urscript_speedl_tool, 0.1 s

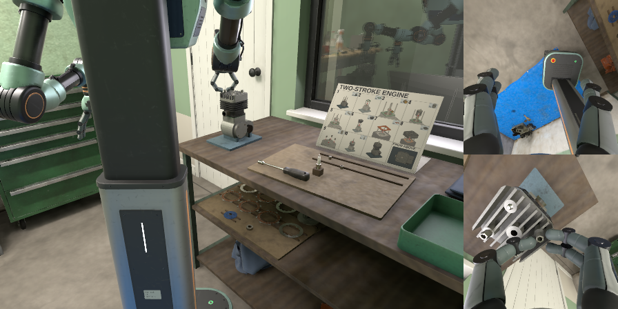R -40 300 1427, 0 100 0, -100 0 -6, 13, tips 0 -16 129, 12 15 130, -12 15 131. L -485 369 1070, 0 100 0, 100 0 -2, 126, tips 0 75 145, 12 -74 147, -12 -74 147. Base. Camera 540, -1 40 92, 100 2 0

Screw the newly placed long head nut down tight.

speedl(in_tool([0.002, 0.019, 0.004, -0.05, 0.07, -2.23]), a=5) # right
rq_move(227) # right
set_thumb([0.000, 0.000, 0.000]) # right
set_index([0.000, 0.000, 0.000]) # right
set_middle([0.000, 0.000, 0.000]) # right
speedl(in_tool([0.000, 0.000, 0.000, 0.00, 0.00, 0.00]), a=5) # left
rq_move(0) # left
set_thumb([0.000, 0.000, 0.000]) # left
set_index([0.000, 0.000, 0.000]) # left
set_middle([0.000, 0.000, 0.000]) # left
set_base([0.000, 0.000, 0.00])
